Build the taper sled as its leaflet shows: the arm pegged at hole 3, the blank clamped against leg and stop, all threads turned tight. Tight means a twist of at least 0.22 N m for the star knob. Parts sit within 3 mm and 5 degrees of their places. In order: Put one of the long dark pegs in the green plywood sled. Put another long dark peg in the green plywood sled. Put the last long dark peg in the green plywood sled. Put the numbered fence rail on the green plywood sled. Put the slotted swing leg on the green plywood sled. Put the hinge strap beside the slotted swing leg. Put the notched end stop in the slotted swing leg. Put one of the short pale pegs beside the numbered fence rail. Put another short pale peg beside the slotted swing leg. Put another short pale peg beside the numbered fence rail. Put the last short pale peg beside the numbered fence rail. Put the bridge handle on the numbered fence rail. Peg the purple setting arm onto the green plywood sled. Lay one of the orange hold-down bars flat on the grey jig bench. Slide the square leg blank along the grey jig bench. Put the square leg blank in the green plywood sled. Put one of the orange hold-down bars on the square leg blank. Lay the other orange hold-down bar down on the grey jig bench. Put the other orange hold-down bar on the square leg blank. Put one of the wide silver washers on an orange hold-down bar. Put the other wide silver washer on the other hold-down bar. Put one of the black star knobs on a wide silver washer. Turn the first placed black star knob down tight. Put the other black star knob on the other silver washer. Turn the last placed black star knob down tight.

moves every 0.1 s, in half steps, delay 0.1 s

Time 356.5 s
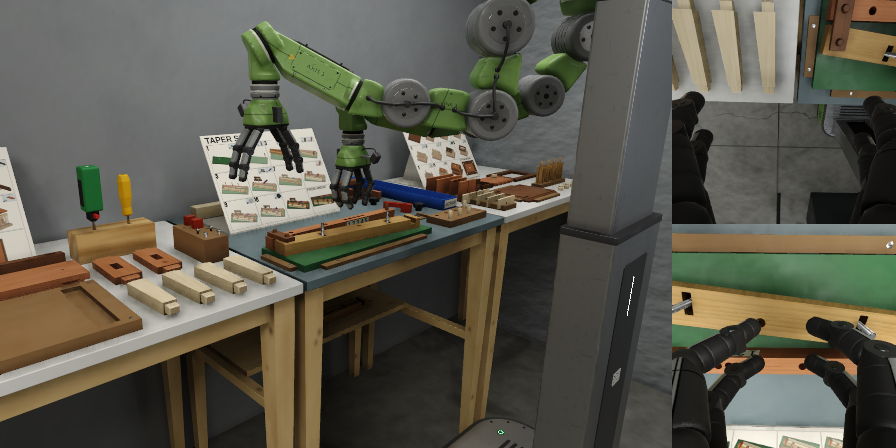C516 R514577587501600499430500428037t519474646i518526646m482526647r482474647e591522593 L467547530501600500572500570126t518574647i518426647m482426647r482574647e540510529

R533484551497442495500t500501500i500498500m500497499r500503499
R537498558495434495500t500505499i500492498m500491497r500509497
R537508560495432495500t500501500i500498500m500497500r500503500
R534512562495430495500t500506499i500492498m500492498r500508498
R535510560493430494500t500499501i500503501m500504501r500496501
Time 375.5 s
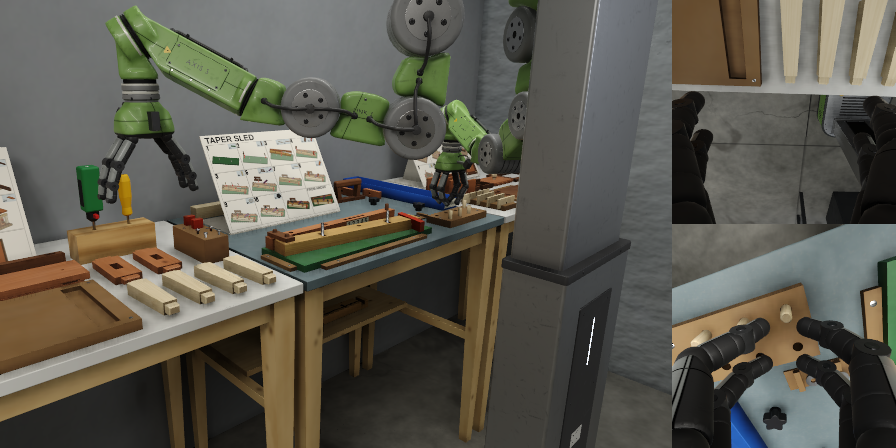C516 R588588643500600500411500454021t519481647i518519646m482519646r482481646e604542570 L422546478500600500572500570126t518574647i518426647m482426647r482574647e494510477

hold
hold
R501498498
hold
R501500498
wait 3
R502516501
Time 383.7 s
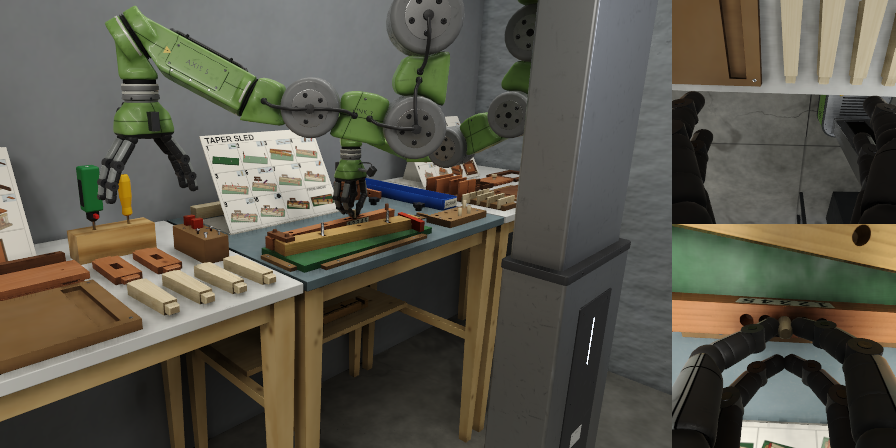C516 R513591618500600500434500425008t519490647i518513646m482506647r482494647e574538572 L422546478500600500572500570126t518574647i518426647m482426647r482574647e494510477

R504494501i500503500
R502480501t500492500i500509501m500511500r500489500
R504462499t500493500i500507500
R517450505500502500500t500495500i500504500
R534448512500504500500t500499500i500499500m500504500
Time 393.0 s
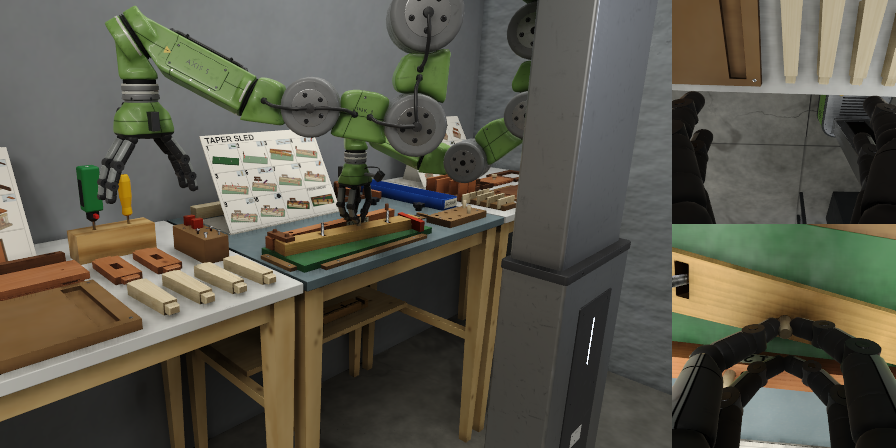C516 R515590596500600500440500420006t519491646i518512646m482505645r482495645e582545560 L422546478500600500572500570126t518574647i518426647m482426647r482574647e494510477

hold
Rt500509496i500487495m500489495r500511495
Rt500502499i500498499m500498499r500502499
Rt500499500i500501500m500501500r500499500
R504502499t500499500i500501500m500501500r500499500
Rt500498500i500502500m500502500r500498500
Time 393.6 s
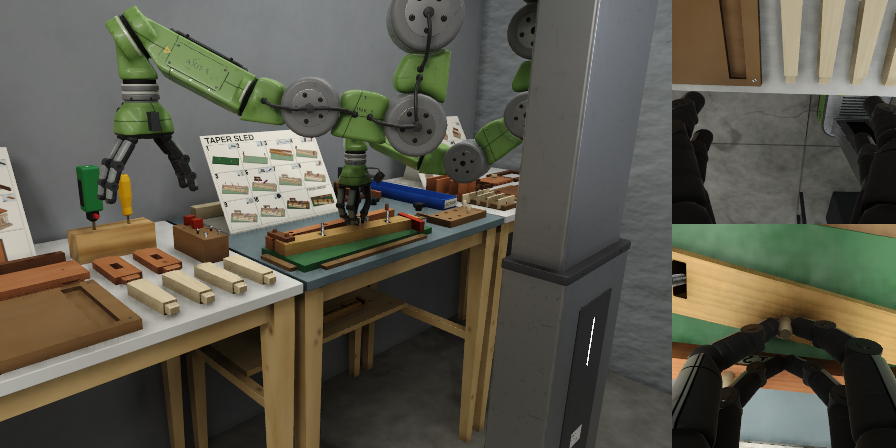C516 R515591596500600500440500420008t519489646i518514646m482507646r482493646e582545560 L422546478500600500572500570126t518574647i518426647m482426647r482574647e494510477

R502496499t500498500i500502500m500502500r500498500
R502480501t500492500i500507500m500509500r500491500
R506462502t500494500i500506500m500510500r500490500
R513450506500502500500i500503500m500509501
R527450516500504500500t500499500r500495501
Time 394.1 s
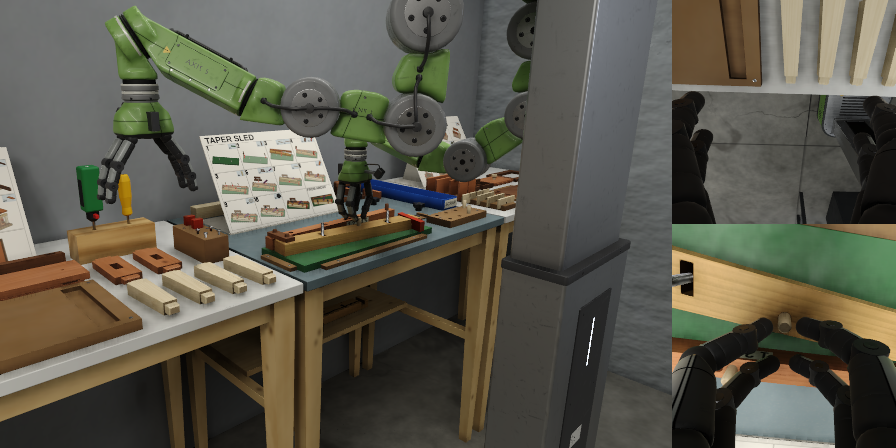C516 R515587596500600500440500420021t519482647i518519646m482514646r482486646e582544561 L422546478500600500572500570126t518574647i518426647m482426647r482574647e494510477

R552466536500508500500i500499500
R575488552498512499500
R587500560498514499500
R590504563501516498500
R590506563501516498500
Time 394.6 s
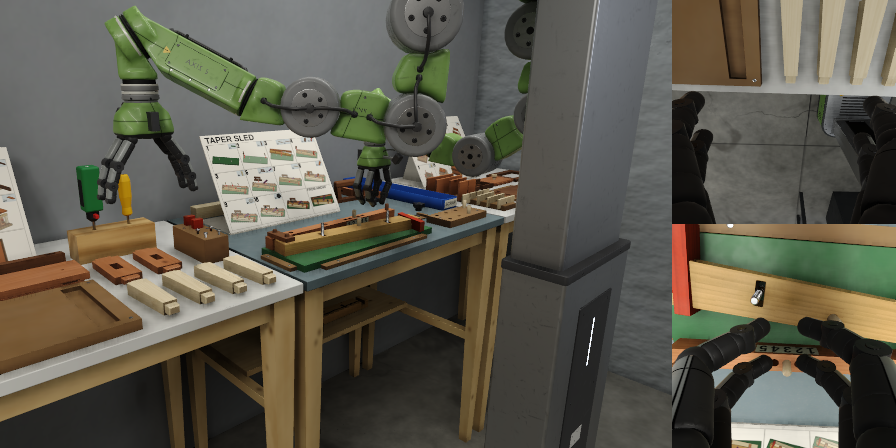C516 R530580607499600499433499425022t519481647i518519646m482518647r482481647e589541562 L422546478500600500572500570126t518574647i518426647m482426647r482574647e494510477

R589506561501514498500
R591506561501514498500
R591506561501516498500
R590506563502516499500
R590506563502514499500
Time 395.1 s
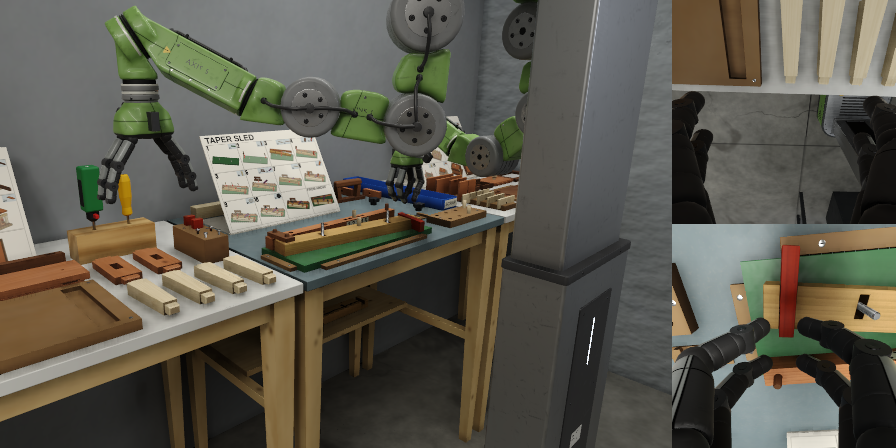C516 R555581624499600499423499436022t519481647i518519646m482519647r482481647e597542564 L422546478500600500572500570126t518574647i518426647m482426647r482574647e494510477

R590506563501514498500
R591506561501516498500
R590506563502516499500
R589506561502514501500
R589504561500514500500
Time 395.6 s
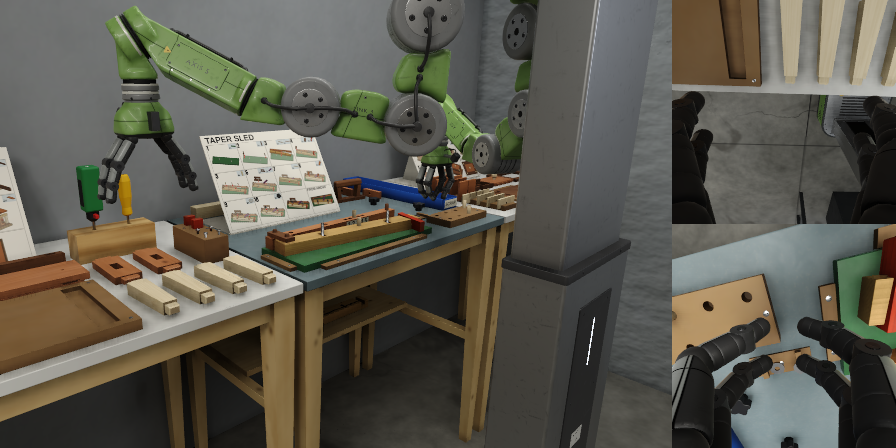C516 R579583641500600500415499448022t519481647i518519646m482519647r482481647e602542571 L422546478500600500572500570126t518574647i518426647m482426647r482574647e494510477

R589504561501516498500
R587504560502514499500
R580506556502512499500
R557514539502510499500
R531520521
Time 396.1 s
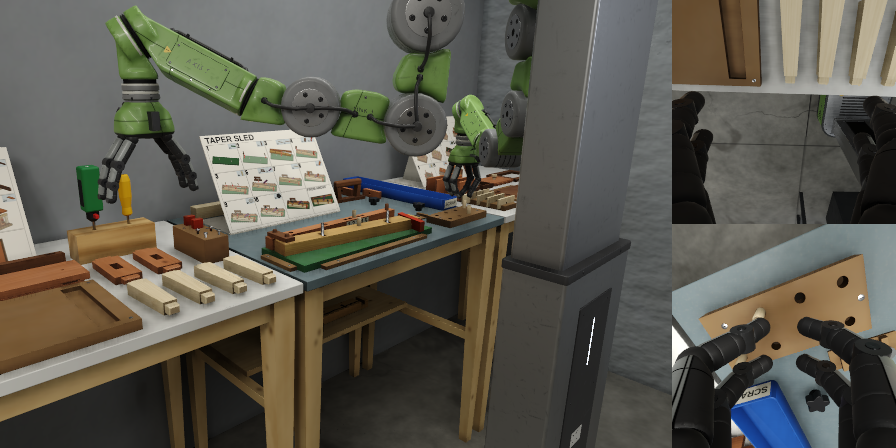C516 R603585657499600499409499459022t519481647i518519646m482519647r482481647e608540583 L422546478500600500572500570126t518574647i518426647m482426647r482574647e494510477

R510514507501502498500
R502504501
Re498486493
hold
hold
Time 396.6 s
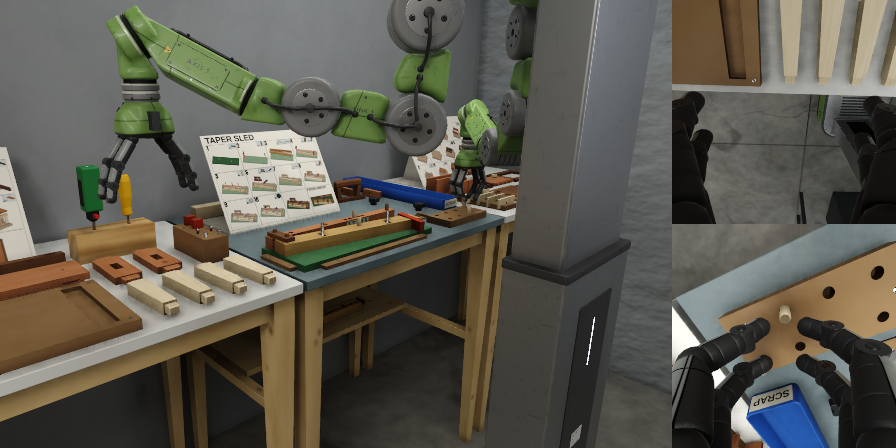C516 R607588661500600500408500462022t519481647i518519646m482519647r482481647e609539585 L422546478500600500572500570126t518574647i518426647m482426647r482574647e494510477

R502514499
R502530499
R501534498
R501528498502500501500
R501514498
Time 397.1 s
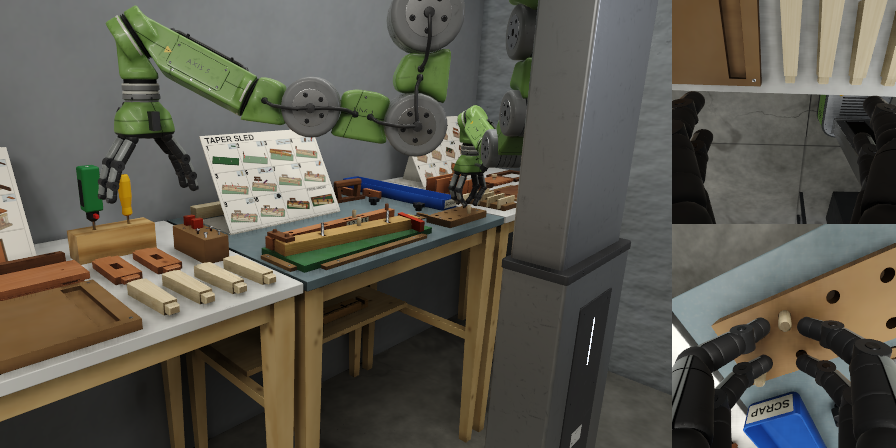C516 R607593660500600499408500462022t519481647i518519646m482519647r482481647e609541584 L422546478500600500572500570126t518574647i518426647m482426647r482574647e494510477

R502504499
hold
hold
Rt500503500i500498500m500497500r500503500
Rt500505500i500495500m500495500r500505500
Rt500505500m500495500r500505500
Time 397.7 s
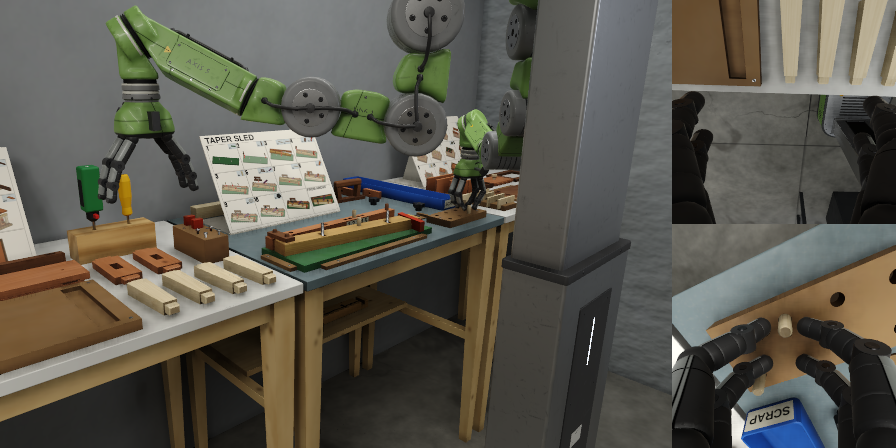C516 R607596660500600500408500462019t519483647i518518646m482517647r482482647e609542584 L422546478500600500572500570126t518574647i518426647m482426647r482574647e494510477

Rt500505500i500495500m500494500r500505500
Rt500505500i500495500m500495500r500505500
Rt500505500i500495500m500494500r500505500
Rt499500500i500500499m500494500r500506500
Rm500494500r500506500
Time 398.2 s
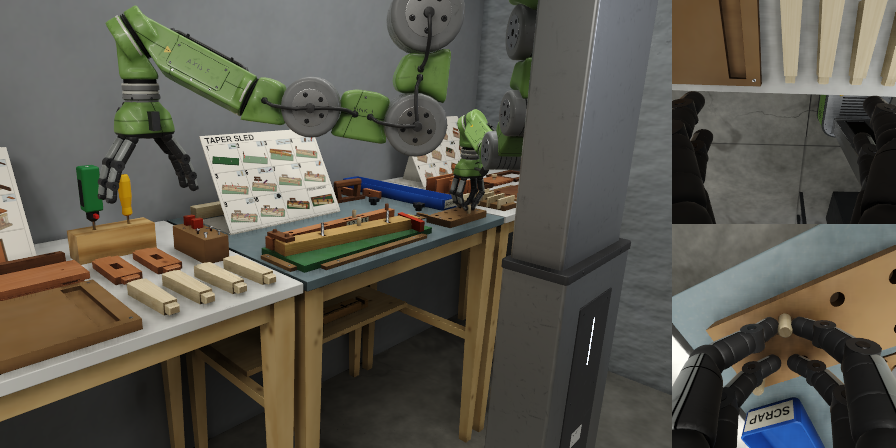C516 R607595660500600500408500462009t519489647i518514647m482509647r482490647e609542584 L422546478500600500572500570126t518574647i518426647m482426647r482574647e494510477

Rt500502499i500497499m500498499r500501499
Rt500509497i500489497m500492496r500508496
Rt500514494i500481493m500485491r500515491
Rt500516492i500476489m500480489r500520489
hold
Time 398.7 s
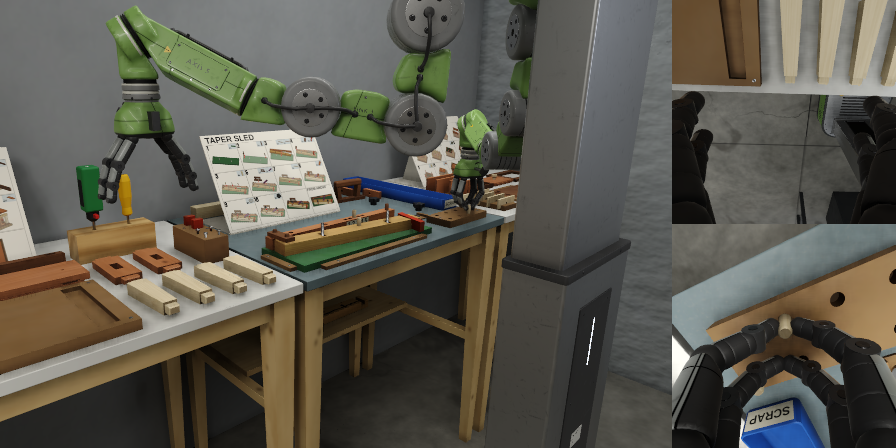C516 R607596660500600500408500462006t518490647i518512647m482505645r482494645e609542584 L422546478500600500572500570126t518574647i518426647m482426647r482574647e494510477

Rm500482490
Rt500515493
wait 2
R501480498
R501462498
R501452498
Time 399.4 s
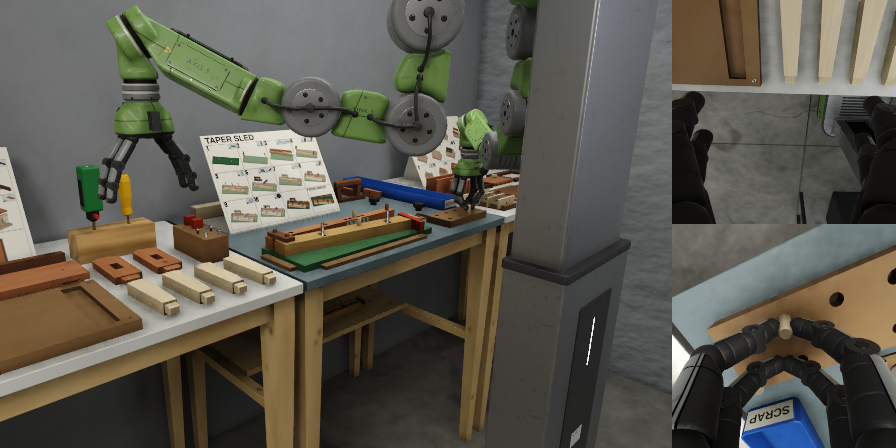C516 R607595660500600500408500462006t518491646i518512646m482505645r482494645e609541584 L422546478500600500572500570126t518574647i518426647m482426647r482574647e494510477

R497450497
R475456485500496500500
R450466469498492499500
R427480458498490499500e477492473 Le498502501
R410492450500488500500
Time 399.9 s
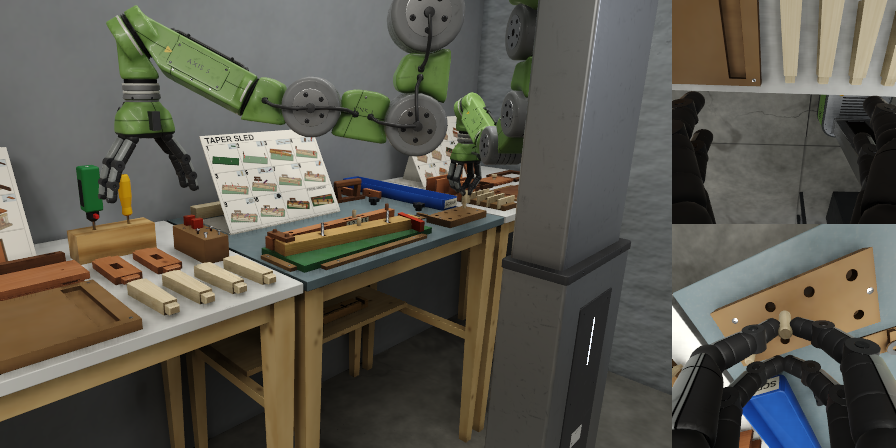C516 R601582657500600501409500459006t518491646i518512646m482505645r482494645e607538582 L422546478500600500572500570126t518574647i518426647m482426647r482574647e494510477

R405498446499486502500
R407500447498486501500
R408498449499486502500
R407498449499486502500
R407498449498486501500
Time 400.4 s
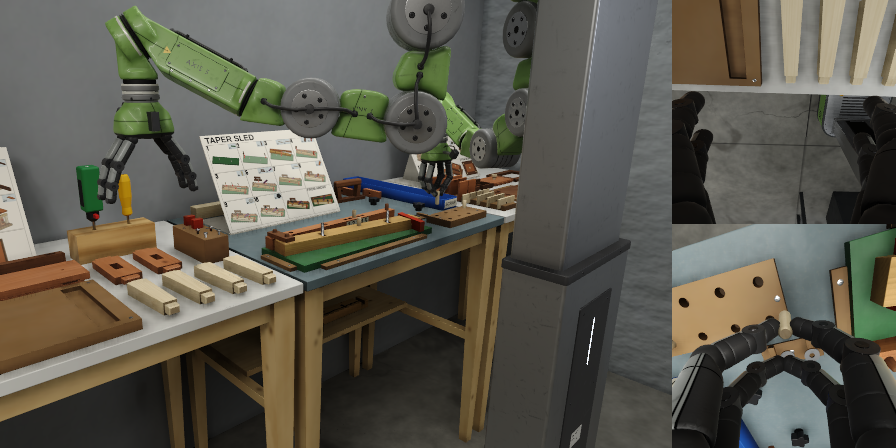C516 R578581645500600501414501449006t518491646i518512646m482505645r482494645e600539573 L422546478500600500572500570126t518574647i518426647m482426647r482574647e494510477

R407498447498486501500
R407498447499486502500
R407496447499488502500
R408496449499488502500
R408496449499486502500
